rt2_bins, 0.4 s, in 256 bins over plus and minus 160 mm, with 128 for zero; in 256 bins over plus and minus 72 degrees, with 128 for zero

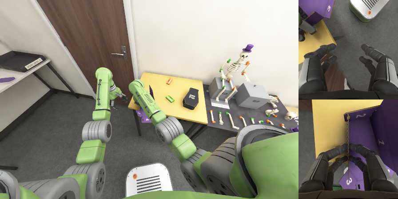R 604 -26 853, 24 -8 -97, -30 -95 0, 0, tips 18 -7 146, 18 8 146, -18 8 146, -18 -8 146. L 569 134 913, -13 -12 -98, -63 77 -2, 62, tips 19 39 147, 18 -39 147, -18 -39 147, -18 39 147. Base. Camera 109 -11 1517, 61 -10 -79, -16 -99 0

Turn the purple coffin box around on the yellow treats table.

0 129 127 128 128 128 127 241 128 123 128 128 133 128 128 133 128 128 123 128 128 128 128 128 128 128 128 128 128 128 128 128 128 128 128 128 128 128 128 128 128 128
